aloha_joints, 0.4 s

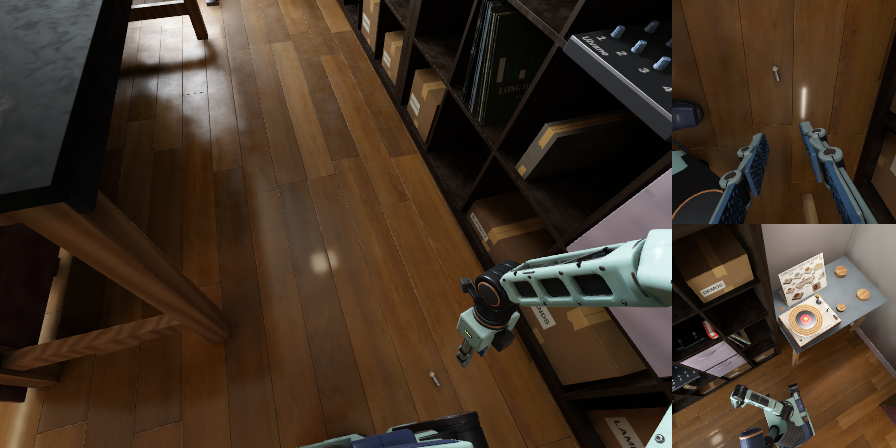R joints -44 58 20 113 -59 34 0, 255 305 361, 10 -23 -97, 92 39 0, 40. Torso joints 17. Base. Head 84 58. Camera -73 204 1139, 5 53 -85, 99 -10 0
[-0.770, 1.015, 0.351, 1.972, -1.029, 0.601, -0.005, 0.29, 0.017, 0.000, 0.000, 0.000, 1.468, 1.011]

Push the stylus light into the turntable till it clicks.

[-0.857, 1.267, 0.242, 1.815, -1.168, 0.485, 0.130, 0.29, 0.017, 0.000, 0.000, 0.000, 1.467, 1.011]
